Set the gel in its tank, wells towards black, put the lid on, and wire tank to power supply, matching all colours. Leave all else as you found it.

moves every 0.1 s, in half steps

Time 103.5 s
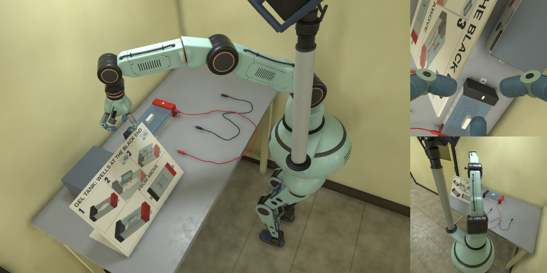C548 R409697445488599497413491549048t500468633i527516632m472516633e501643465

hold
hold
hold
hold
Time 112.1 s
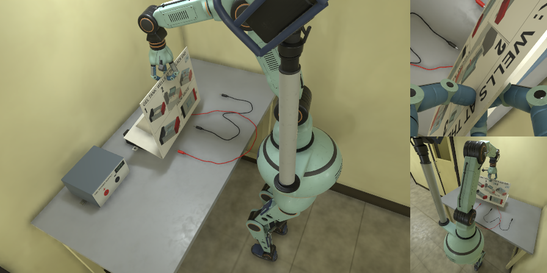C548 R447687500500600500407500537000t500488633i505503632m494503632e526609471

R526498577
R532498594500504500500
R533500591500504500500
R533502591500504500500
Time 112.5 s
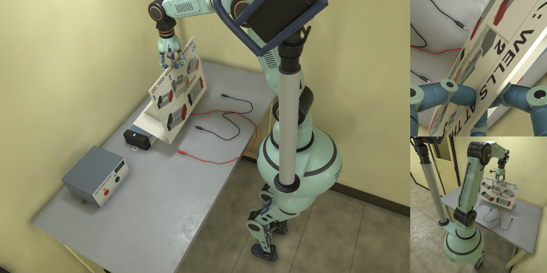C548 R454687520500600499408500540000t500488633i505503632m494503632e527610477

R532502589
R534502593502504499500
R535504590
R536506587500504500500
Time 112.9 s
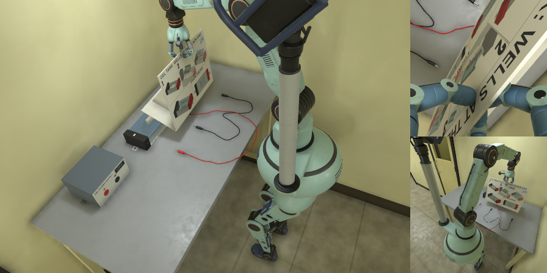C548 R461688540500600499409500542000t500488633i505503632m494503632e527612485

R537506589
R537510589503502501500
R538512587503504501500
R537514582
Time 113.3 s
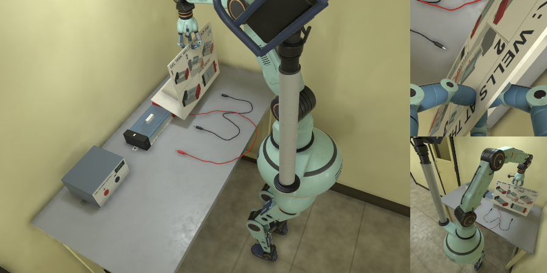C548 R470690560500600499410500544000t500488633i505503632m494503632e526617495

R536518579500504500500
R533520573
R529522566
R526522556503502501500
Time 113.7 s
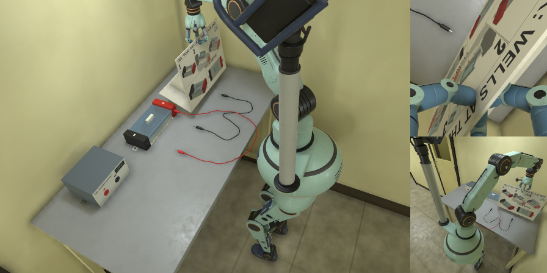C548 R476695576500600499411500546000t500488633i505503632m494503632e526623505

R521522548
R517518541
R515516533
R512514526
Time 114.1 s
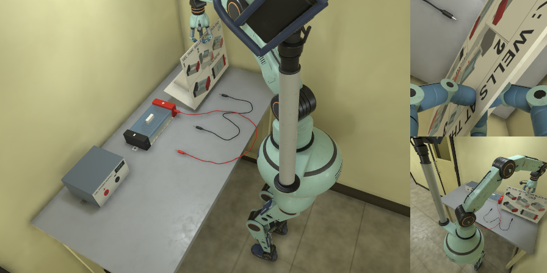C548 R480700584499600500411500546000t500488633i505503632m494503632e526627511

R509512520
R500520513
R490530510500502500500
R478528510
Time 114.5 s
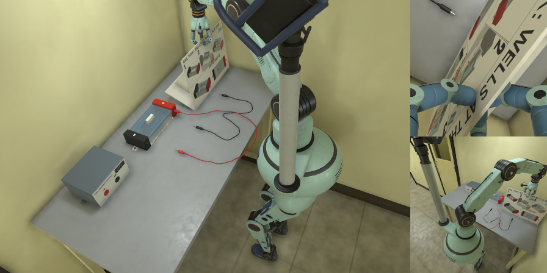C548 R480704587500600500412500547000t500488633i505503632m494503632e525631514

R469520514
R465522519t500508495
R459526520
R457532521
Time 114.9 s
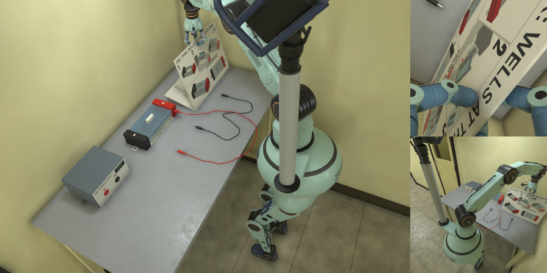C548 R471707592500600500412500547001t500489631i505505632m494505632e520639519

R460536522
R467536518
R474534514
R484524509
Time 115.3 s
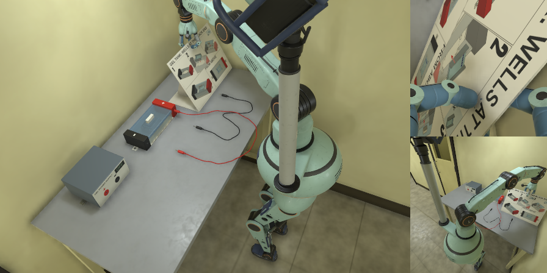C548 R464713595500600499412500547003t500490630i505507633m494507633e514652524

Rt500506498m510491491
Rt500503500i494493495m506493494
Rt500502501i496494496m505494496
R500504500
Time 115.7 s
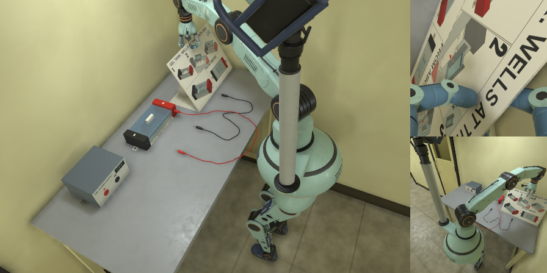C548 R464713595500600500412500547003t500489630i506507634m494507634e514653525

R498504501t500499501i500496497m501496496
Rt500493502i507501498m493501498
R496504502t500490503i512504499m488504499
R496502502t500491502i512504500m488505499
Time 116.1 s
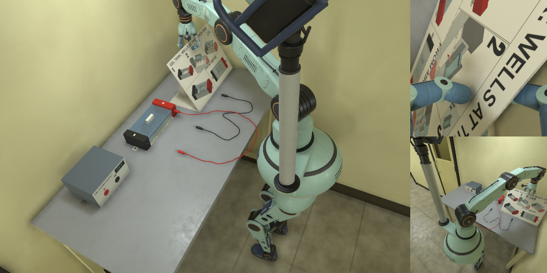C548 R463714596500600500412500547018t500481632i514509632m486509632e514653525

Rm492503500
R498498501503500501500t500498500m497501500
R496498502i501501500
R496496502
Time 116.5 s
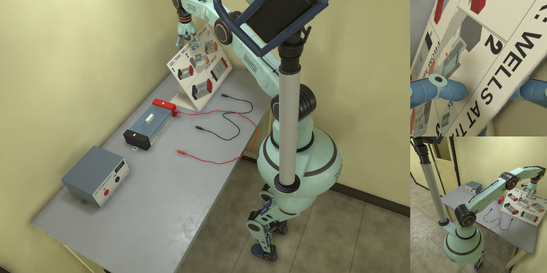C548 R463714596499600501412499547028t500478633i519511632m481511632e514653525

R493492504502500504500
R488484507505500504500
R486478508507500505500
R483474507510500506500
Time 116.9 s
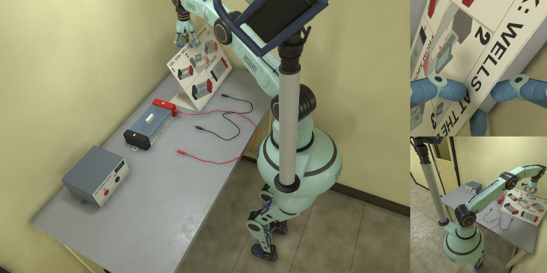C548 R460710597496600505412494547028t500478633i519511632m481511632e513653524

R488464507511500508500
R492460502508500507500t500501500
R495464487504504507500
R495474466500508504500
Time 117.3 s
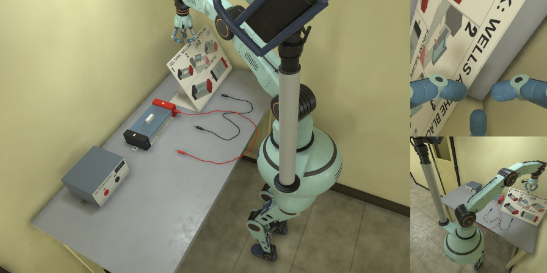C548 R458702596491599510413487548027t500478633i519511632m481511632e515646521

R496474446499512507500
R495476428496514509500
R496488409494518510500
R498506399492520511500
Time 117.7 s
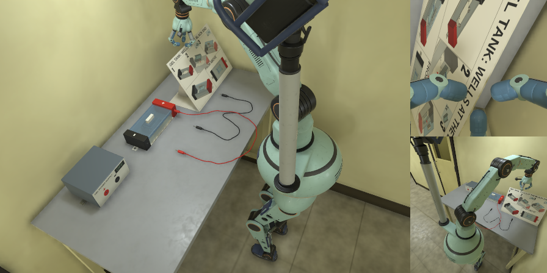C548 R457699579485598509421483559027t500479633i519511632m481511632e519629509

R498520390493520513500
R496534386493522513500
R495544389492522511500
R494552392491520509500
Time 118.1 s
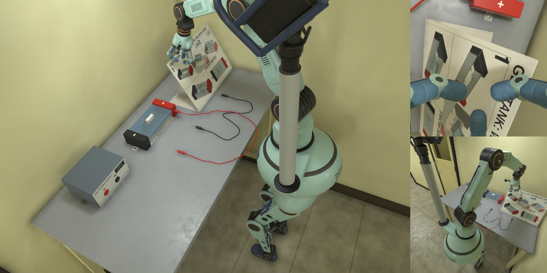C548 R455707554477597507434479572027t500479633i519511632m481511632e526616493

R494556392492520511500
R493558395492520511500
R494558396492520511500
R493558399495520512500
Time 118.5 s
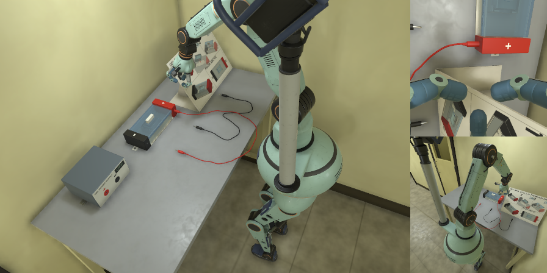C548 R454720531470595507448477582027t500479633i519511632m481511632e528611484

R493558399495520512500
R494560396495520512500
R497558397495520512500
R497558397497520511500
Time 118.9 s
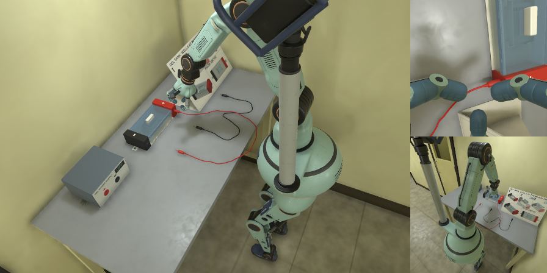C548 R452733509463592509464476590027t500479633i519511632m481511632e527610477

R497556397497520511500
R497556393498520513500
R500556391498522513500
R501556388500524513500
